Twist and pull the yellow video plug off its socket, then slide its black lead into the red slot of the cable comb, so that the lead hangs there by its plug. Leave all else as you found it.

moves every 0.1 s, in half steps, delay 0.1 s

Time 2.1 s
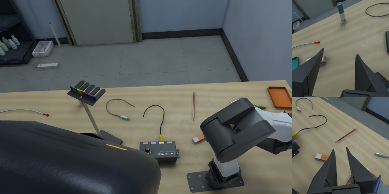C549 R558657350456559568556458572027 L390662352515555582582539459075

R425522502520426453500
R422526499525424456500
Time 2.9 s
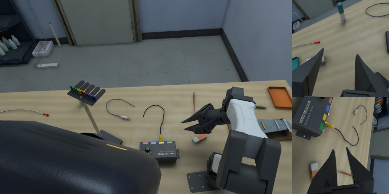C549 R526665350436568536452428549027 L390662352515555582582539459075

R432534485531438479500
R449526486524452483500
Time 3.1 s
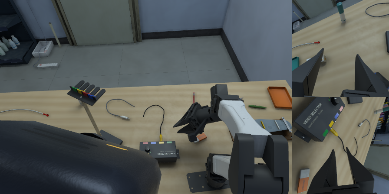C549 R518668349433568529437427527027 L390662352515555583582539459075

R469518489516468490500
R487512494507484496500
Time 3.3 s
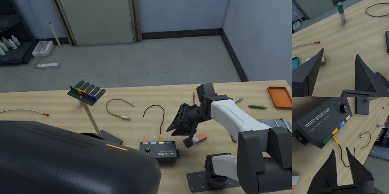C549 R512671348432569524430429508027 L390662352515555582582539459075

R494506496503492497500
hold
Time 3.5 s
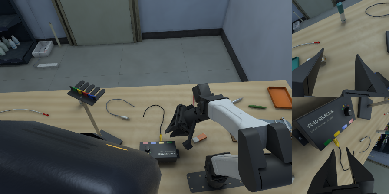C549 R510672347432570522429430503027 L390662352515555582582539459075

hold
R500514500509494495500
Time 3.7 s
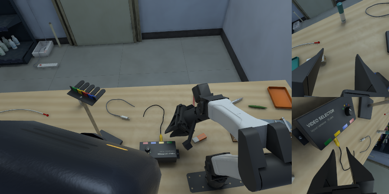C549 R510672347432570521429430504027 L390662352515555582582539459075

R492526501515494493500
R481544500523494492500
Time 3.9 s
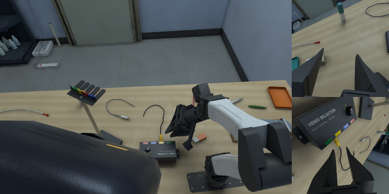C549 R510672347432570522428430503027 L390662352515555582582539459075

R473552503525494494500
R472548505520494495500
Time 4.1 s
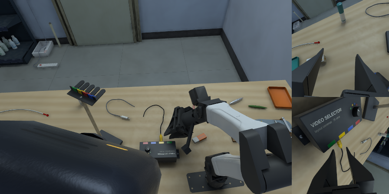C549 R508676347434570525427432497027 L390662352515555582582539459075

R473536507512492498500
R481528500504490499500
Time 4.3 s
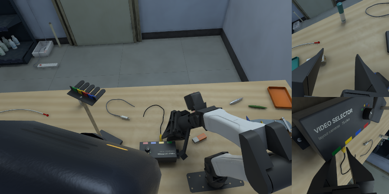C549 R505681348434569530426433491027 L390662352515555582582539459075

R489518499499492498500
R495512498
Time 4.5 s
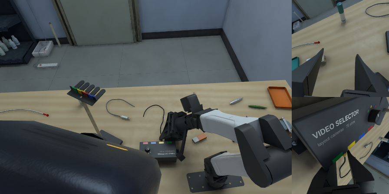C549 R503683349433569529426434488027 L390662352515555583582539459075

hold
hold
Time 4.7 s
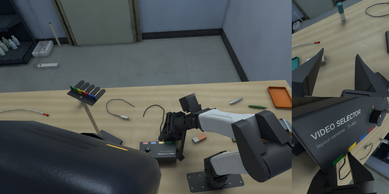C549 R502684349433569528426434487027 L390662352515555582582539459075

hold
R502504499499500498473
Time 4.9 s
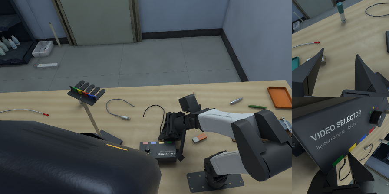C549 R502684349433569528426434487027 L390662352515555582582539459075

hold
hold
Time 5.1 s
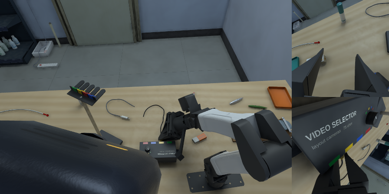C549 R501683349431567527428432486012 L390662352515555582582539459075

R511516496
R513512506504502488500
R512508521509504478500
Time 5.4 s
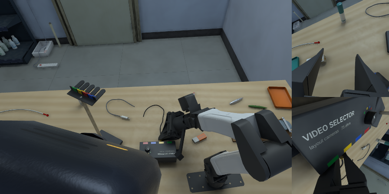C549 R501683349431567527428432487011 L390662352515555583582539459075

R510500541518510466500
R507490565526514459500
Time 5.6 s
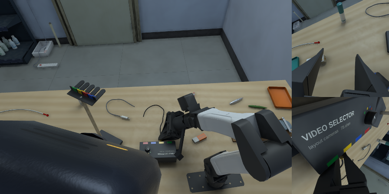C549 R501683349433569527426434486011 L390662352515555582582539459075

R504480585538516456500
R497470602546518455500
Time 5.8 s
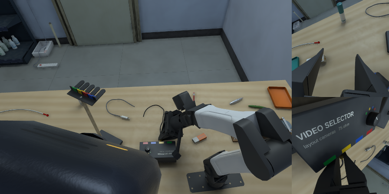C549 R501683349442577528419443488011 L390662352515555583582539459075

R492462619553522457500
R487456631557522457500
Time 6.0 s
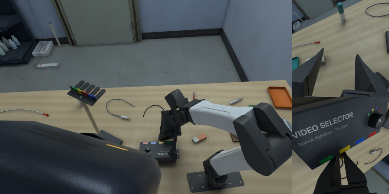C549 R501683350455584529411456490011 L390662352515555582582539459075

R484446647565522474500
R483434660574520500500
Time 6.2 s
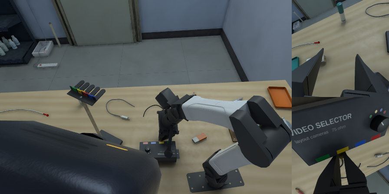C549 R501683350469591529405470490011 L390662352515555582582539459075

R485422674580518525500
R487412686588518542500
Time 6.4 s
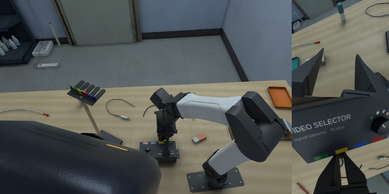C549 R501683350473592529404475490011 L390662352515555582582539459075

R494402692595520548500
R500394699598522547500
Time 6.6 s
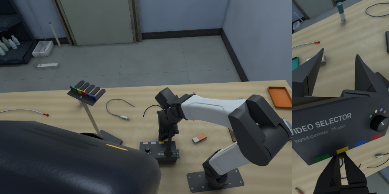C549 R501683351463588529407464490011 L390662352515555582582539459075

R507392700600524546500
R514392702601528542500
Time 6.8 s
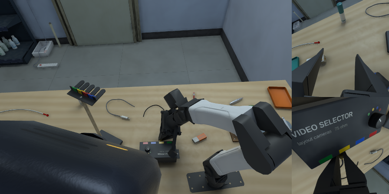C549 R502683351450582529413451489011 L390662352515555583582539459075

R516392702601532531500
R516392702598536515500
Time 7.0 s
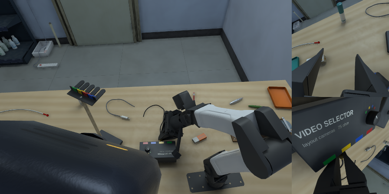C549 R502683351438573529422438488011 L390662352515555583582539459075

hold
hold
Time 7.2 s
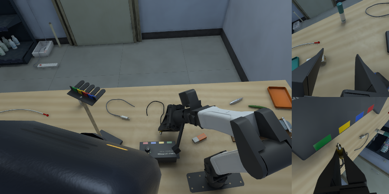C549 R502678365436559549426436480011 L390662352515555582582539459075

hold
hold
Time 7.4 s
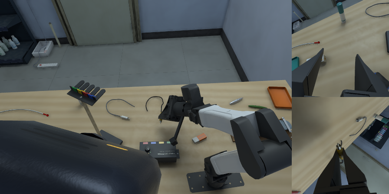C549 R503673372438552559425438476011 L390662352515555582582539459075

hold
hold
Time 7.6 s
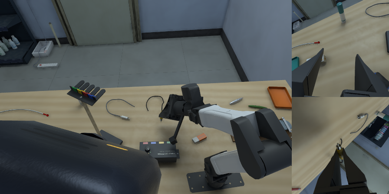C549 R503672373440551561424439476011 L390662352515555582582539459075

R494472521507504502500
R486462520500502506500
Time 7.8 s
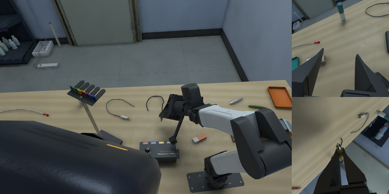C549 R503672373440552561424440477011 L390662352515555582582539459075

R474450517485502511500
R460444507468502517500
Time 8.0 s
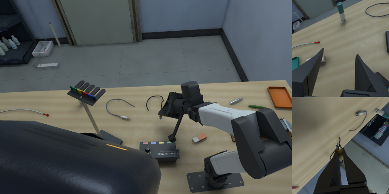C549 R502669375439550562425438477011 L390662352515555582582539459075

R448432497451502523500
R441420488441502524500
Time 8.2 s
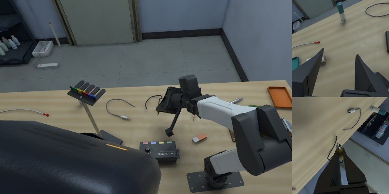C549 R498664376437552557429432483011 L390662352515555583582539459075

R439408487434502524500
R439404489432502523500
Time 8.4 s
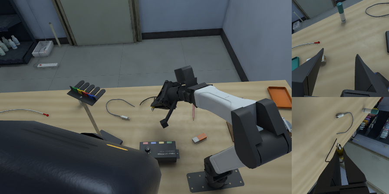C549 R493656376432557547435424498011 L390662352515555582582539459075

R438404485429504520500
R436404480428504518500
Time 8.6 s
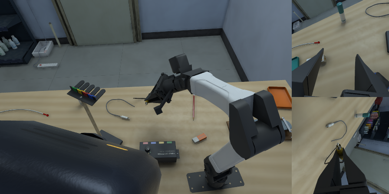C549 R487647375428560534441421516011 L390662352515555582582539459075

R435404476429504516500
R437404475429504514500
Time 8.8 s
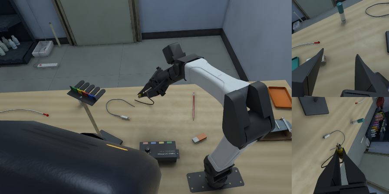C549 R480637373425562520447423536011 L390662352515555582582539459075

R438402474428502512500
R438402474428502512500
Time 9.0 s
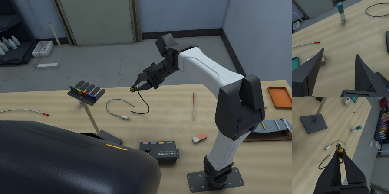C549 R474628371422562507451432554011 L390662352515555582582539459075

R437406475427502510500
R436412473429500507500
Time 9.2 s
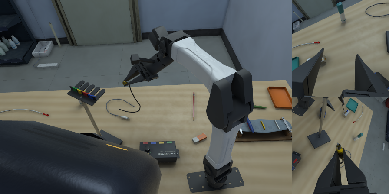C549 R468618369419558493454445569011 L390662352515555583582539459075

R442424473436496503500
R452440472448494501500
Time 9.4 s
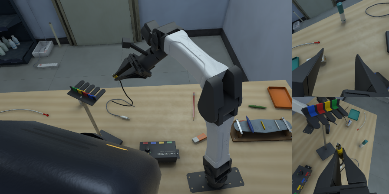C549 R462609366417553480456462581011 L390662352515555582582539459075

R464460476462496500500
R477478482474496498500
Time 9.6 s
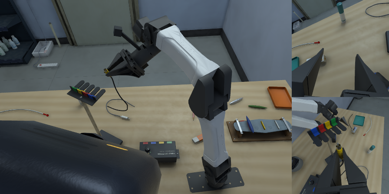C549 R457603364417548470455476586011 L390662352515555583582539459075

R489490491
hold
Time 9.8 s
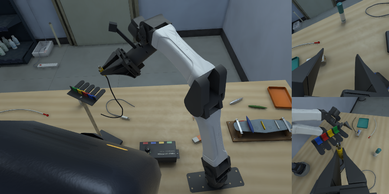C549 R454600362418545465454484587011 L390662352515555582582539459075

hold
hold
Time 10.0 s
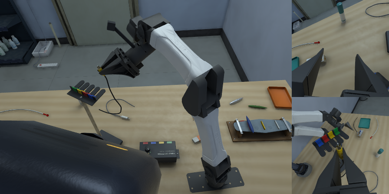C549 R454600362418545464453486587011 L390662352515555582582539459075

R496502493497500499500
R490504491497500497500
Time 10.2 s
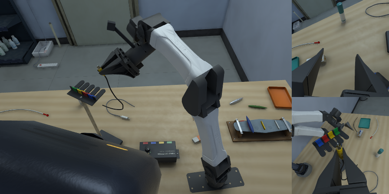C549 R454600362418545464453486587011 L390662352515555583582539459075

R487512486499500492500
R485514480502500489500
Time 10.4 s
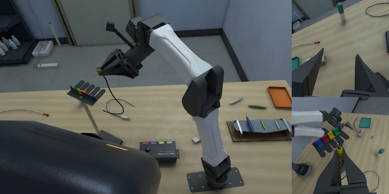C549 R453600361419545463453487587011 L390662352515555583582539459075

R483512474502498489500
R483506474502498493500
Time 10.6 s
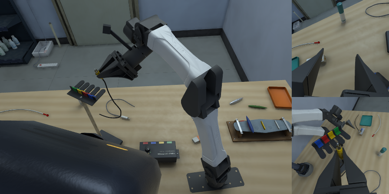C549 R451602360421549463453488587011 L390662352515555583582539459075

R488498477501496497500
R492496484
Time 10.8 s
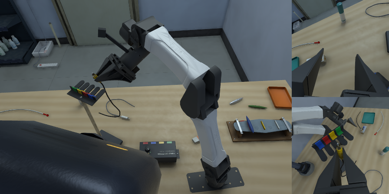C549 R450603357422551463451490587011 L390662352515555582582539459075

R497496491
hold
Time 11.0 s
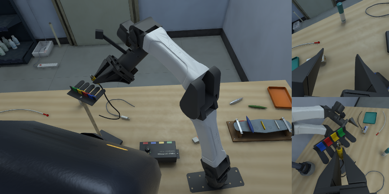C549 R449603356423551462450490586011 L390662352515555582582539459075

hold
hold
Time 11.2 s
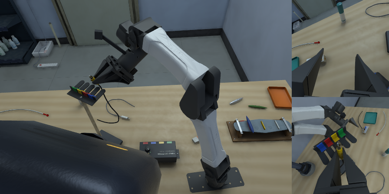C549 R448603355423551462450490586011 L390662352515555583582539459075

R501494496
R500492494502498499500
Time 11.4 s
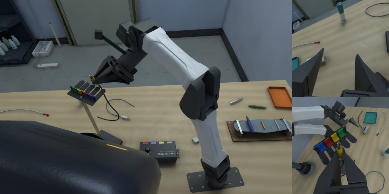C549 R448603355423551462450490586011 L390662352515555583582539459075

R501490491
R498490488501498502500
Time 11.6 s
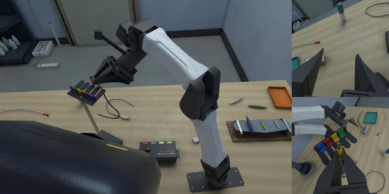C549 R448603355424552461450490586011 L390662352515555582582539459075

R495496485500496500500
R492498482500494500500
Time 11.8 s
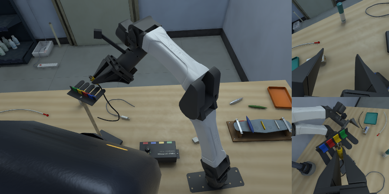C549 R448602354423551461450489586011 L390662352515555583582539459075

R489496480500494500500
R488498479500494500500
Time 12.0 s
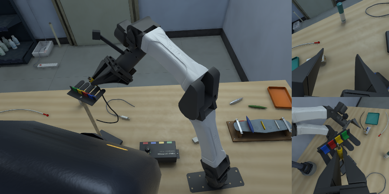C549 R448602352424552460448490585011 L390662352515555582582539459075

R488500479500494500500
R488500479500494500500
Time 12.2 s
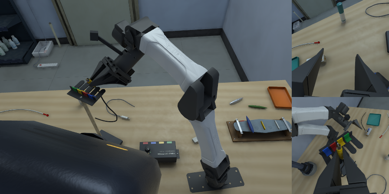C549 R447601351425552459447489584011 L390662352515555583582539459075

R492504484
hold
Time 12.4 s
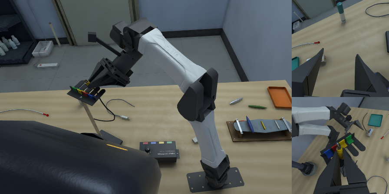C549 R446601349425552458445489583011 L390662352515555582582539459075

R500504494497498499500
hold
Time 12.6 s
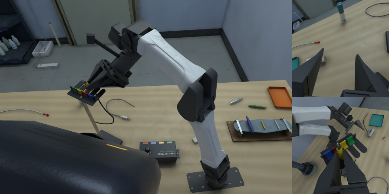C549 R445602348426551457445489583011 L390662352515555583582539459075

hold
hold
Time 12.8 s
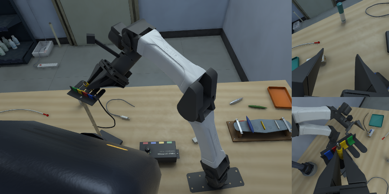C549 R445602348426551457445489582011 L390662352515555582582539459075

R501502496
R499506496
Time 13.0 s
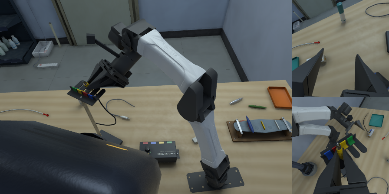C549 R445602348426551457445489582011 L390662352515555583582539459075

R498508494
R501512497
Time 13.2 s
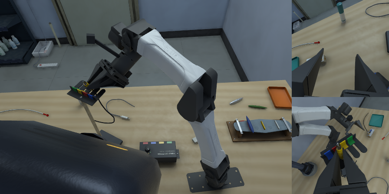C549 R445602348426551457445489582011 L390662352515555583582539459075

R501508497
hold
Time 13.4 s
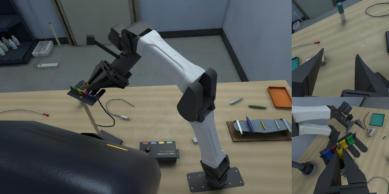C549 R445603348426551457444490583011 L390662352515555582582539459075

hold
hold
